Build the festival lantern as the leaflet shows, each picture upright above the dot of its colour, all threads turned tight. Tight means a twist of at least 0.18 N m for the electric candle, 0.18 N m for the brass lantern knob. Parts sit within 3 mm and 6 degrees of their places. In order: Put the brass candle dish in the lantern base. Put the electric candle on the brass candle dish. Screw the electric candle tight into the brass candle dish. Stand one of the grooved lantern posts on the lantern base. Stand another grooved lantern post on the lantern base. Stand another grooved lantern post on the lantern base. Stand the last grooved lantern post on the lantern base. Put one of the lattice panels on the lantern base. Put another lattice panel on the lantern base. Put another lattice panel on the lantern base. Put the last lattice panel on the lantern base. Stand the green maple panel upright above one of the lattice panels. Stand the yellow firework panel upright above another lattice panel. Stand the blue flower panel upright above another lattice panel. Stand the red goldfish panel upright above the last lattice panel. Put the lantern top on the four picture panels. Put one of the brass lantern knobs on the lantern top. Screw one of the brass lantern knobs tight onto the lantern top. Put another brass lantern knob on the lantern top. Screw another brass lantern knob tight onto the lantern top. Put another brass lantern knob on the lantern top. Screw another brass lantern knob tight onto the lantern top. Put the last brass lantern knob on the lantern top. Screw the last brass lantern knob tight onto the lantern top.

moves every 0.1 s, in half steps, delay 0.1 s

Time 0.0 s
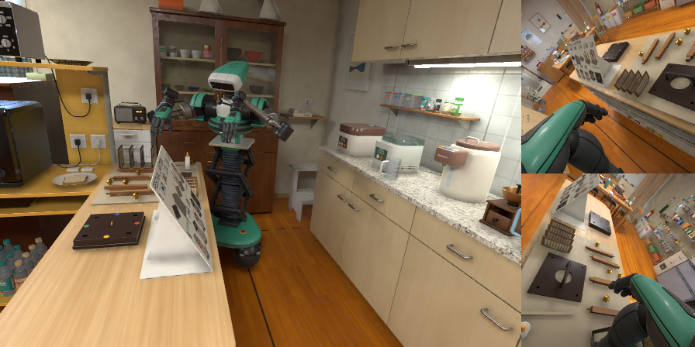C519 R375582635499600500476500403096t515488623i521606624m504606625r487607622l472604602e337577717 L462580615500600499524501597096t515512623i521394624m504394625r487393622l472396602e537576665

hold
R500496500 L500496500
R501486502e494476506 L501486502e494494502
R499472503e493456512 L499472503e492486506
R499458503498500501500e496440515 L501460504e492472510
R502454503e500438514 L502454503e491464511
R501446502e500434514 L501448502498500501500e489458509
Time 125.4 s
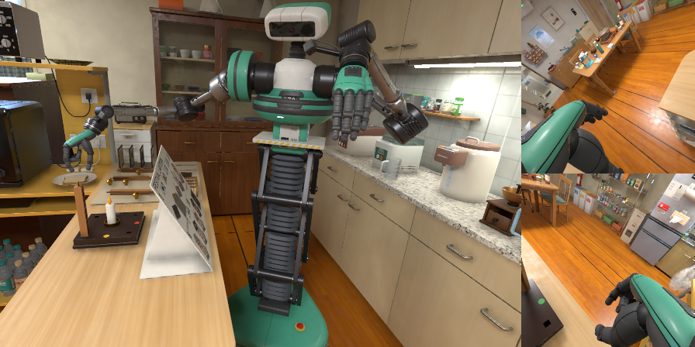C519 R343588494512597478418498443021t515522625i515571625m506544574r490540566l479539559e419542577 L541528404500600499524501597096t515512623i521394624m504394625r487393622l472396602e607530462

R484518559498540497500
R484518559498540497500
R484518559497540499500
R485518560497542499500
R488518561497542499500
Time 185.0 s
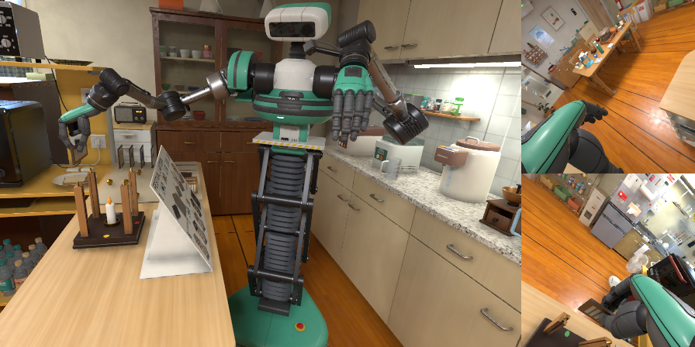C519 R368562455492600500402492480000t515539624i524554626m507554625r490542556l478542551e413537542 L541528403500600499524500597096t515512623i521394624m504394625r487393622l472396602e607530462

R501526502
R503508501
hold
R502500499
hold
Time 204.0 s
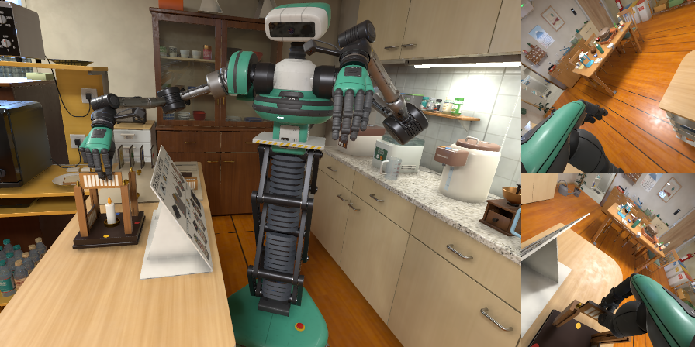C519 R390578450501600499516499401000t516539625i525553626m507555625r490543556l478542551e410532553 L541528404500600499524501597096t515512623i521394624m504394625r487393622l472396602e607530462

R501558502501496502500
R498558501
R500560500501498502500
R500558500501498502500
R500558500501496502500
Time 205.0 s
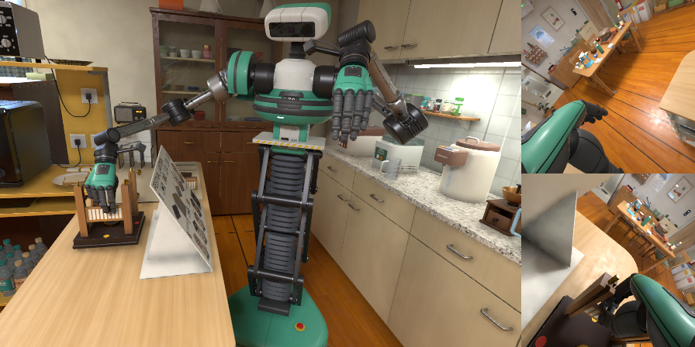C519 R390606450500600500522500402000t516539625i525554626m507555625r490543556l478542551e416544548 L541528404500600499524501597096t515512623i521394624m504394625r487393622l472396602e607530462

R500540500
R502528499
R500512500
hold
Rt502515494m499494497
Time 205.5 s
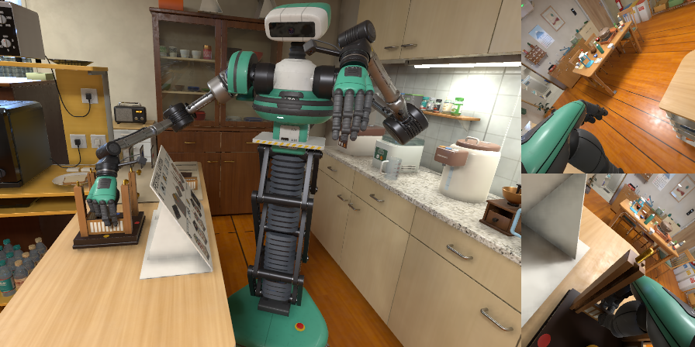C519 R390616450499600500522500403000t516539625i525554626m507555625r490543556l478542551e419548545 L541528403500600499524501597096t515512623i521394624m504394625r487393622l472396602e607530462

hold
Rt501512496i498494498m499496498
Rt501504499i499498499m500499499
Rt500499500i500501500m501501500
R501500502t501499500i500501500m501501500
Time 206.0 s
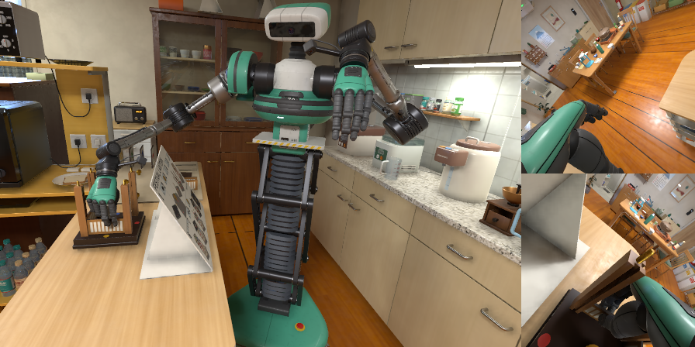C519 R390615450499600500522500403001t516538625i524554626m506555625r490543556l478542551e419548545 L541528403500600499524501597096t515512623i521394624m504394625r487393622l472396602e607530462

Rt500498500i500502500m500502500
Rt500498500i500502500m500503500
Rt500495500i500507500m500505500r500499501l500499501
Rt500493500i500509500m500507500r500497503
Rt499495499i499506499m499505500r500498506l501498505
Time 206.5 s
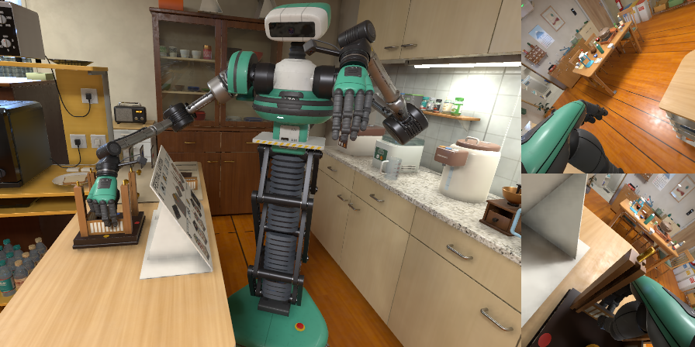C519 R390616450499600500522500403008t516535625i525558626m507559625r490542556l478542551e419548545 L541528404500600499524501597096t515512623i521394624m504394625r487393622l472396602e607530462

Ri499502499l500499504
Rr500500503l500499503
Rr500500502l501499503
Rr500500502l501499503
Rr500500502
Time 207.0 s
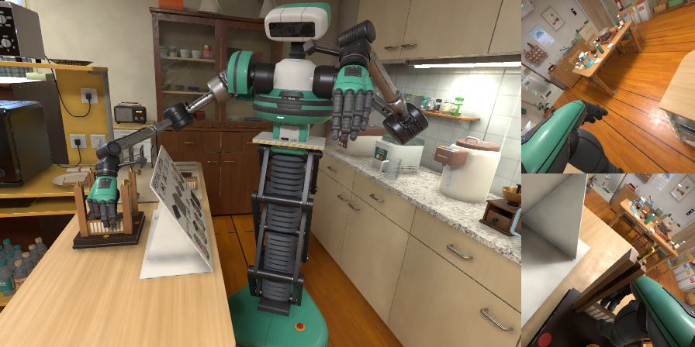C519 R390616450499600500522500403018t515530624i524563625m506564625r490540563l479539557e419548545 L541528404500600499524501597096t515512623i521394624m504394625r487393622l472396602e607530462

Rr500500502l500500502
Rr500500502
hold
R500494500
R500470500
R498442501
R494414506
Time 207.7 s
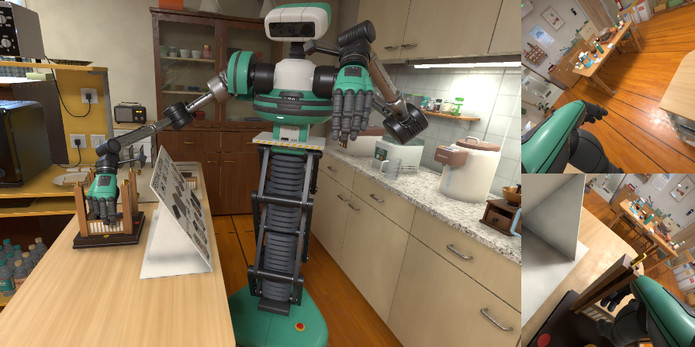C519 R390610450499600500522500403018t515530624i524563625m506564625r490540566l479539559e417546547 L541528403500600499524501597096t515512623i521394624m504394625r487393622l472396602e607530462

R491400516t500499500i500501500e469450533
R477410542
R466432571
R455452590
R452462597e494460574
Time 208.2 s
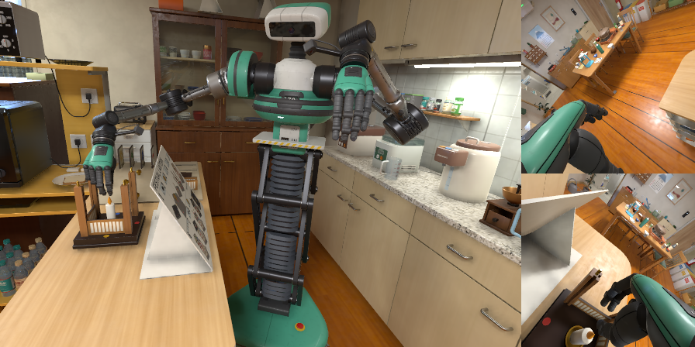C519 R385591460499600500523500403020t515529624i524564625m506564625r490540566l479539559e411534557 L541528403500600500524500597096t515512623i521394624m504394625r487393622l472396602e607530462

R451470600e508486569
R452474604e517508565
R452472604e523516559
R453472606e526520553
R459474607e528518549
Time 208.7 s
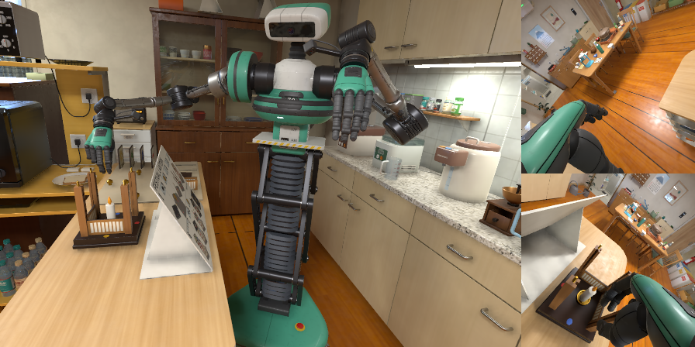C519 R373583485499600500523500403020t515529624i524564625m506564625r490540566l479539559e413531574 L542528404500600500524501597096t515512623i521394624m504394625r487393622l472396602e607530462

R468482610e529518548
R480488614
R493494615
R511504613
R530514610
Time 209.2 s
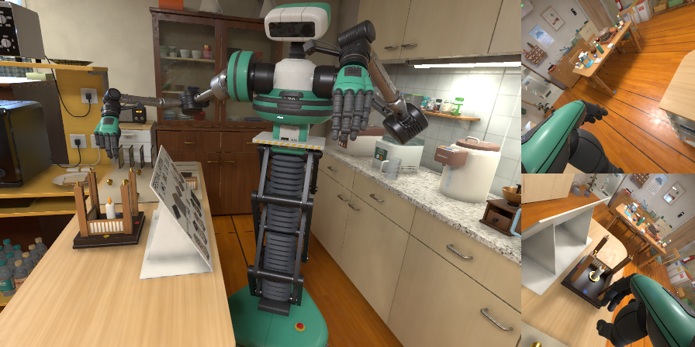C519 R368579512499600500523500403020t515529624i524564625m506564625r490540566l479539559e422537588 L541528404500600499524501597096t515512623i521394624m504394625r487393622l472396602e607530462

R549524602e572524565
R564530592e578520563
R575536580502498499500e589532551
R581542571e598542538
R587546562e602540530
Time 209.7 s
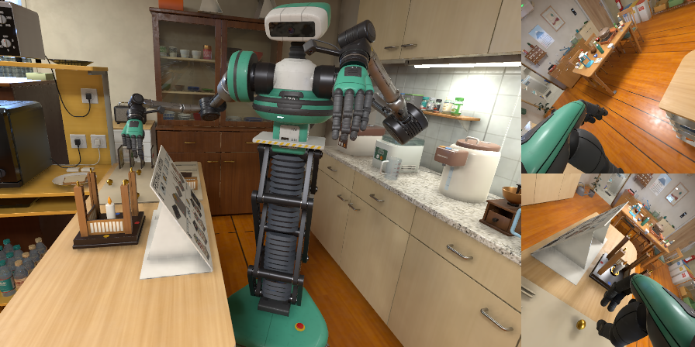C519 R382585535498600500524501403020t515529624i524564625m506564625r490540566l479539559e440544603 L541527404500600499524501597096t515512623i521394624m504394625r487393622l472396602e607530462

R591548557e609542519
R590546553e610532513
R589544551
R590544553
R590546553
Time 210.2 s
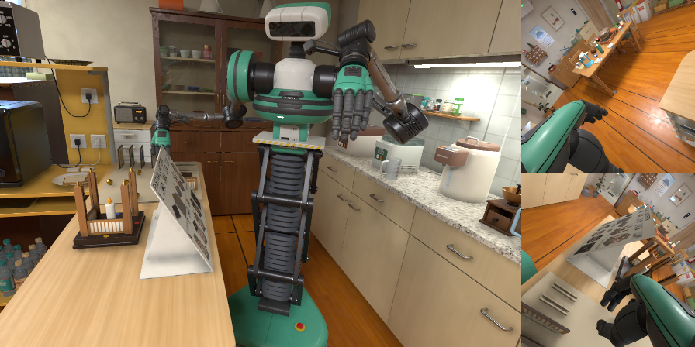C519 R405597550498600501524501403020t515529624i524564625m506564625r490540566l479539559e468552608 L541527404500600499524501597096t515512623i521394624m504394625r487393622l472396602e607530462

R588546552e595472520
R578544549e574448532
R550544532e537452530
R522544514500500500500e509478513
R504530502
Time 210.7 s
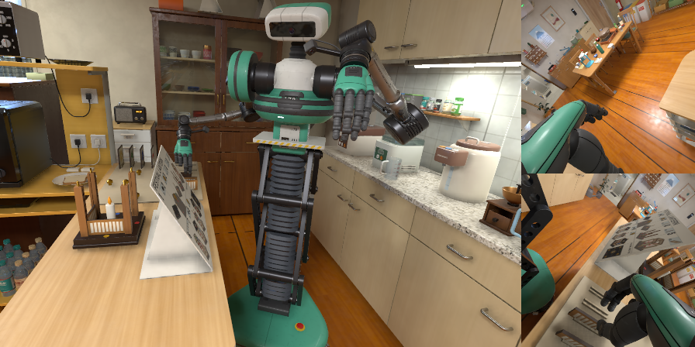C519 R423609561499600501524501403020t515529624i524564625m506564625r490540566l479539559e489544614 L542528404500600499524501597096t515512623i521394624m504394625r487393622l472396602e607530462

R500510500
hold
hold
R504522499
R503544498499498498500
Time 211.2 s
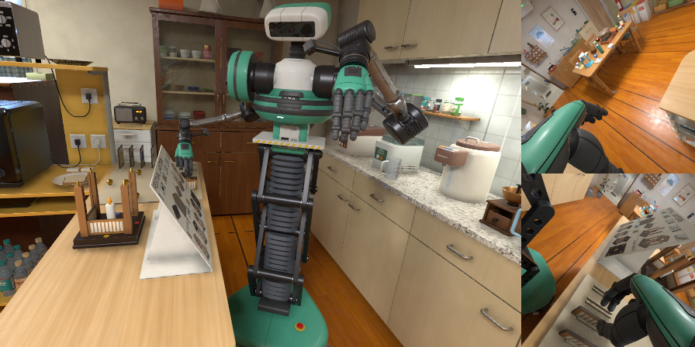C519 R423612561498600501524501403020t515529624i524564625m506564625r490540566l479539559e489544614 L541528404500600499524501597096t515512623i521394624m504394625r487393622l472396602e607530462

R502550496
R501542497
R500524500
R500508500
hold
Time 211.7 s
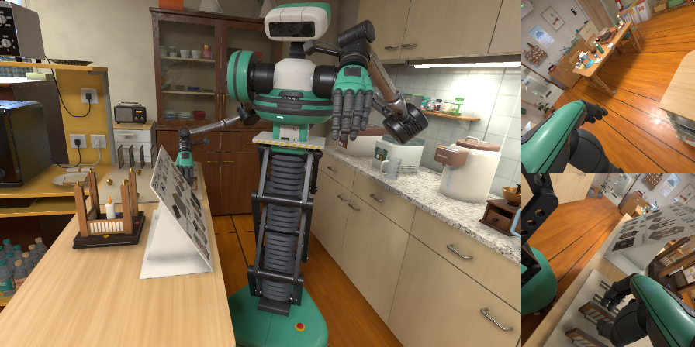C519 R423622560499600500525500403020t515529624i524564625m506564625r490540566l479539559e487547612 L541528404500600499524501597096t515512623i521394624m504394625r487393622l472396602e607530462

hold
R499500503501502502500
R496502505501504502500t500502500i500497500m500497500
Rt500504500i500495500m500495500
Rt500504500i500495500m500495500
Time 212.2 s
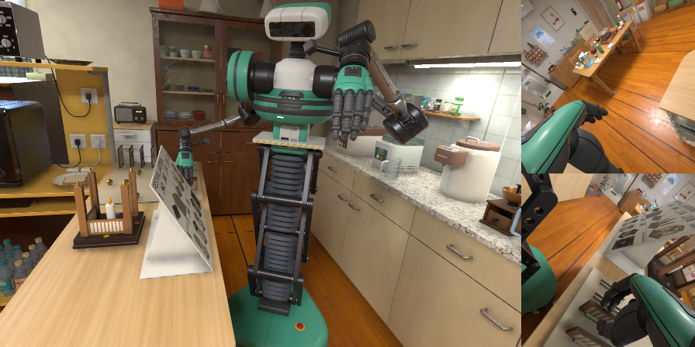C519 R423622561498600501523501403018t515530624i524563625m506562625r490540566l479539559e488547612 L541528404500600499524501597096t515512623i521394624m504394625r487393622l472396602e607530462

Rt500504500i500495500m500495500
Rt500503500i500495500m500495500
Rt500503500i500494500m500495500
Rt500504500i500494500m500495500
Rt500504500i500495500m500495500
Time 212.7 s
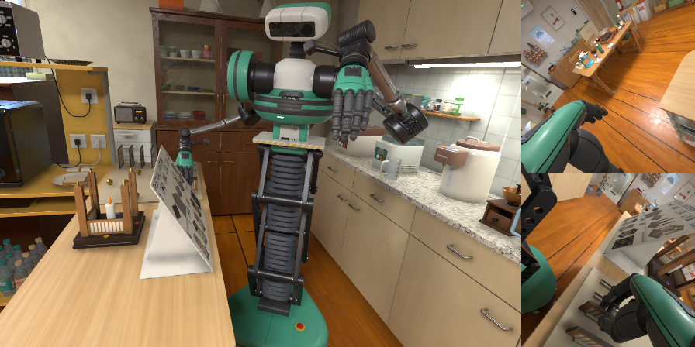C519 R423622561498600501523501403004t515535624i524555626m506554626r490540566l479539559e488547612 L541528404500600499524501597096t515512623i521394624m504394625r487393622l472396602e607530462

Rt500501499i500498499m500499499
Rt500506498i499497498m500498498r500500499l500501499
Rt501512496i498496498m500496497r500500497l501500497
Rt501513496i498495498m500495497l501501497
R500496500i499494498m499494497r500500497
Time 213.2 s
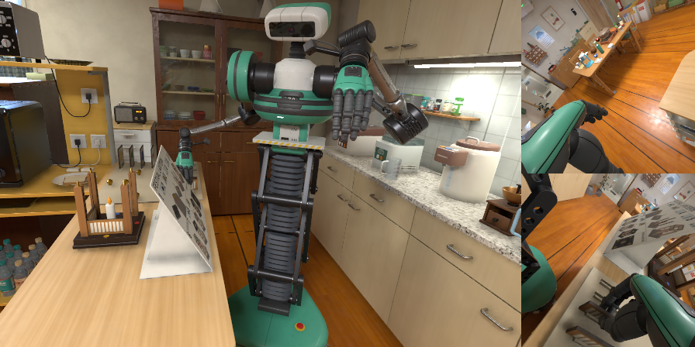C519 R423622561498600501523501403001t515537624i523553625m507553625r490540564l479539557e488547612 L541528404500600499524501597096t515512623i521394624m504394625r487393622l472396602e607530462

R500472500i499493497r500500497l501500498
R498446501l500500498e499472520
R498438501r500500497l500500498e498466523
R498446501
R500468500i498494498r500501497l500501498
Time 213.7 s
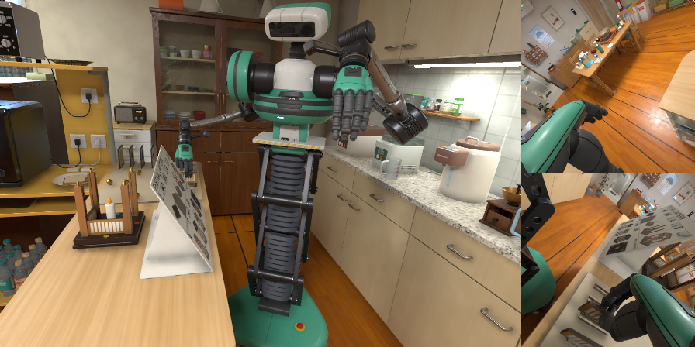C519 R423612561498600501524501403001t515537624i524552625m506553625r490540560l479540554e488543615 L541528404500600499524501597096t515512623i521394624m504394625r487393622l472396602e607530462

hold
hold
Rr500501498l500501498
R499494498
R498470497500502500500
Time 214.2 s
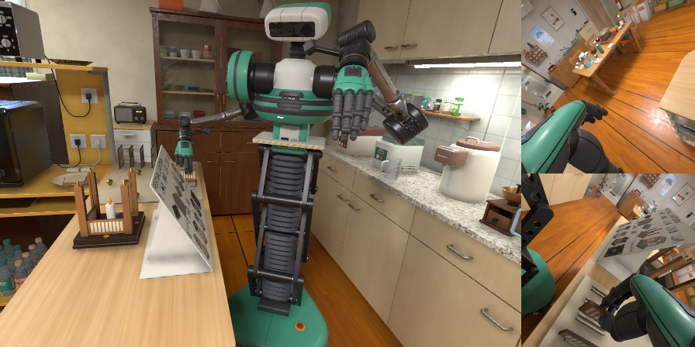C519 R423609561499600501523501403001t515537624i523553625m506553625r490541557l478541551e488541616 L541528404500600499524501597096t515512623i521394624m504394625r487393622l472396602e607530462

R492444488500504500500r499502499
R478436457500512500500e491524487
R464444425499522498500e482566462
R456452405501528497500e462570458
R451456401502530499500
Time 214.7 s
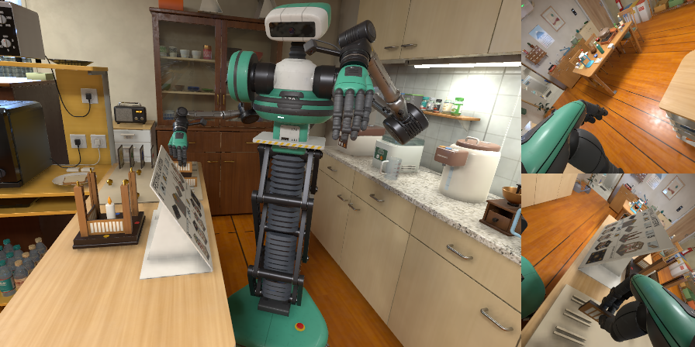C519 R418597551499600500512500401001t515537624i523553625m506553625r490543556l478542551e487546613 L542528404500600499524501597096t515512623i521394624m504394625r487393622l472396602e607530462

R451456401501528502500
R452456402501524502500
R453454401500516500500
R451454401500510500500
R451456401500502500500
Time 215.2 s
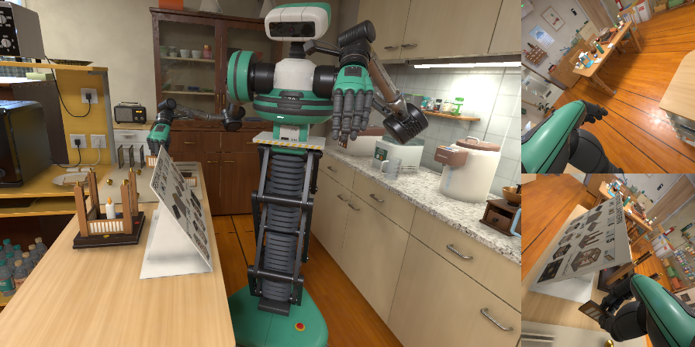C519 R405584523500600502492502400001t515537624i523553625m506553625r490543556l478542551e461556603 L542527404500600499524501597096t515512623i521394624m504394625r487393622l472396602e607530462

R453456401498496501500
R453454401498488501500
R453454401498480501500
R453454401500474500500
R453456401497472499500
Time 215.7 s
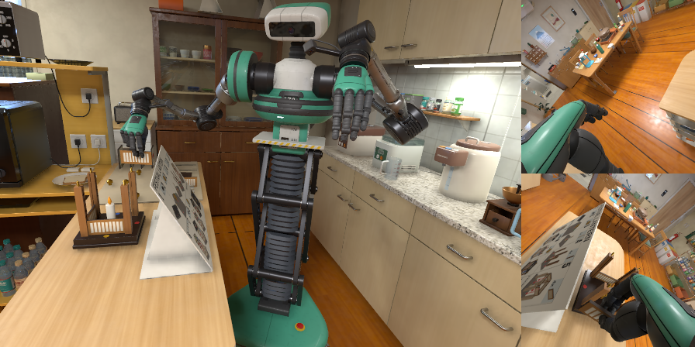C519 R394574500500600502502502400001t515537624i523553625m506553625r490543556l478542551e438553590 L541528404500600499524501597096t515512623i521394624m504394625r487393622l472396602e607530462

R454456403497470499500
R459462410498472501500
R471490438498480501500
R484520470498490501500
R497526492
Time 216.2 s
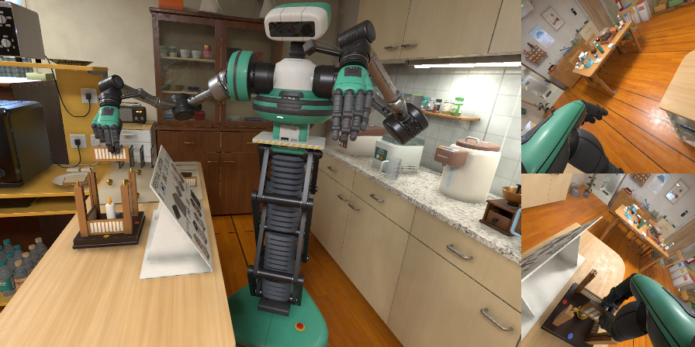C519 R383568479500600503523502403001t515537624i523553625m506553625r490543556l478542551e416540570 L541528403500600499524501597096t515512623i521394624m504394625r487393622l472396602e607530462

hold
hold
hold
hold
hold
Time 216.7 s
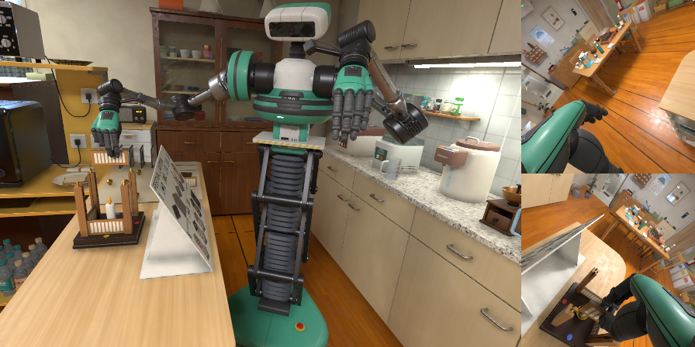C519 R384569479500600502524502403001t515537624i523553625m506553625r490543556l478542551e416540570 L541528404500600499524501597096t515512623i521394624m504394625r487393622l472396602e607530462

hold
R502500499
hold
R500500500
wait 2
R499510503497500499500
R501518504496502501500
R501522504496502501500
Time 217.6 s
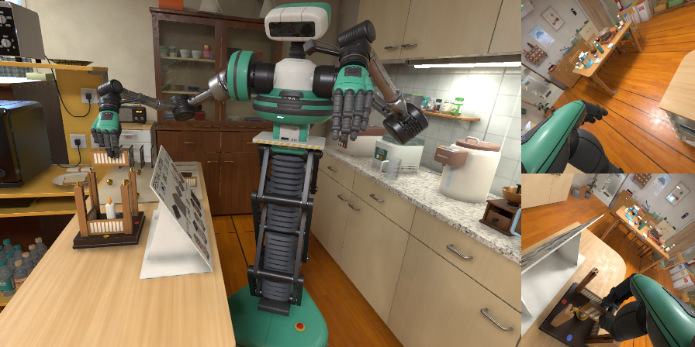C519 R383571479500600501524501403001t515537624i523553625m506553625r490543556l478542551e417542571 L541528403500600499524501597096t515512623i521394624m504394625r487393622l472396602e607530462

R501520502
R500520500
R500520500
R500520500
R500518500
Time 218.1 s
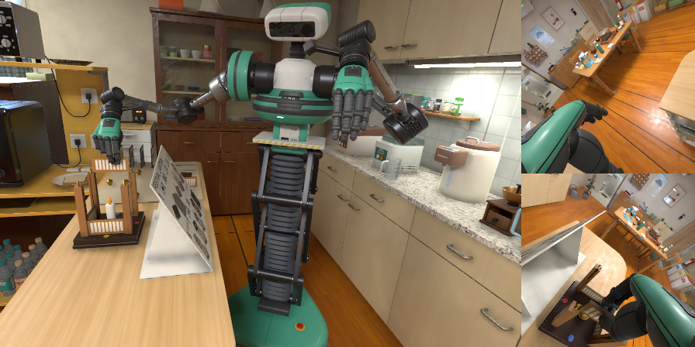C519 R384575479499600499523499403001t515537624i523553625m506553625r490543556l478542551e419544572 L541528404500600499524501597096t515512623i521394624m504394625r487393622l472396602e607530462

R501512502
hold
Rt501512496m500495498
hold
hold
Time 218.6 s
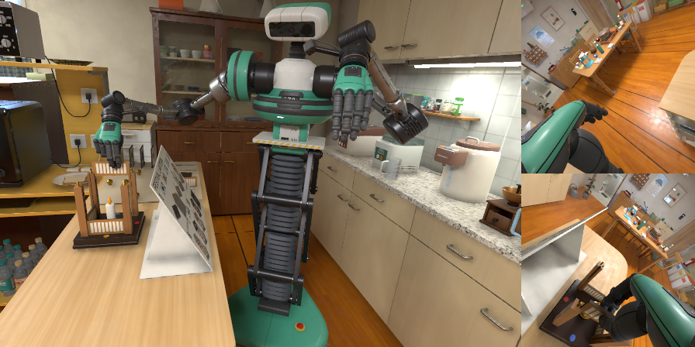C519 R384578479499600499523499403001t515537624i523553625m506553625r490543556l478542551e419545572 L541528404500600499524501597096t515512623i521394624m504394625r487393622l472396602e607530462

hold
R500520500e499500503
R500544500
R500558500
R500558500
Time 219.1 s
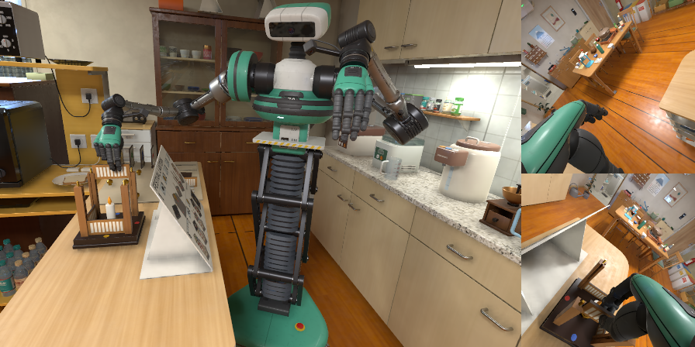C519 R384584479500600499523499403001t515537624i523553625m506553625r490543556l478542551e420546572 L541528404500600499524501597096t515512623i521394624m504394625r487393622l472396602e607530462

R500558500501500502500
R500558500
R500558500
R500558500
R500558500
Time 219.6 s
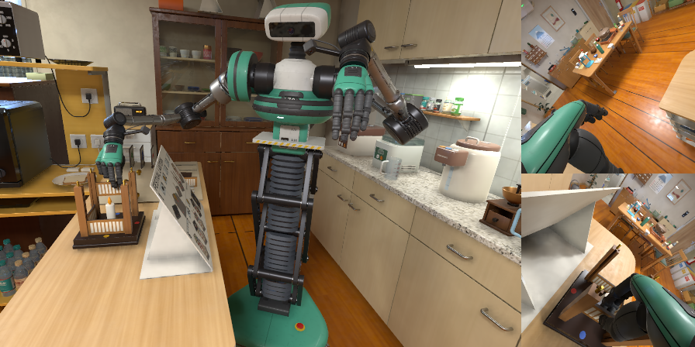C519 R383597479499600500523500403001t515537624i523553625m506553625r490543556l478542551e422550571 L541528404500600499524501597096t515512623i521394624m504394625r487393622l472396602e607530462

R500558500
R502554499
R503552501501500502500
R500540500
R500528500
